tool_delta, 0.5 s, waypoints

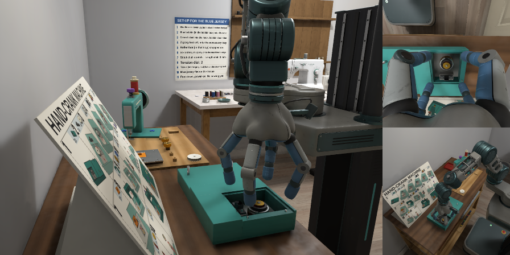R 131 246 512, 0 100 0, -48 0 -88, 95, tips 0 -55 158, 55 0 158, 0 58 158, -59 0 158. Base. Camera 324, 0 26 97, 100 0 0

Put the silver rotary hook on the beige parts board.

R499500502500500500467t500517500i484500500m500484500r521500500 B500500500
